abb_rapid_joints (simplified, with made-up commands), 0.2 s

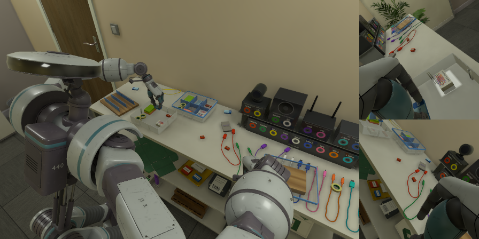R joints 86 122 -77 125 120 -37 -41, 392 -567 164, 1 -1 -100, 87 50 0, 19, tips 21 31 153, 23 86 155, 9 55 93. L joints 103 54 -83 103 107 -61 -48, 669 148 92, 0 0 -100, 0 100 0, 12, tips 21 -36 153, 24 -80 155, 9 -56 79. Torso joints 431. Base. Camera -162 -666 943, 60 46 -65, 58 -82 -5
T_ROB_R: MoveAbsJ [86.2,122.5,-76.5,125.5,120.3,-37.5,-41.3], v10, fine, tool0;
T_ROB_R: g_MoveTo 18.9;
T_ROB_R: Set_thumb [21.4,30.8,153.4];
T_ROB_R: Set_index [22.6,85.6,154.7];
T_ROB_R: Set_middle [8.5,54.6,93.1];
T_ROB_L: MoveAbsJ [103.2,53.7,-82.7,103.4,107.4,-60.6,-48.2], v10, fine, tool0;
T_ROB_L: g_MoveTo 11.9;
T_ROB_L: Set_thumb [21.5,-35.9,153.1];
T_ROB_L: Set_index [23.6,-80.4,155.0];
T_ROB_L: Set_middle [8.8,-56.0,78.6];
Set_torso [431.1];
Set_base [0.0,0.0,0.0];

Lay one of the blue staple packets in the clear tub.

T_ROB_R: MoveAbsJ [86.1,122.4,-76.5,125.5,120.3,-37.5,-41.2], v10, fine, tool0;
T_ROB_R: g_MoveTo 18.8;
T_ROB_R: Set_thumb [21.6,30.6,153.4];
T_ROB_R: Set_index [22.1,85.3,154.7];
T_ROB_R: Set_middle [8.5,54.5,93.2];
T_ROB_L: MoveAbsJ [101.8,53.5,-82.7,102.9,107.0,-59.6,-48.6], v30, fine, tool0;
T_ROB_L: g_MoveTo 0.0;
T_ROB_L: Set_thumb [22.4,-45.6,150.5];
T_ROB_L: Set_index [24.9,-70.4,152.3];
T_ROB_L: Set_middle [8.8,-56.1,78.6];
Set_base [-0.1,-0.1,0.0];
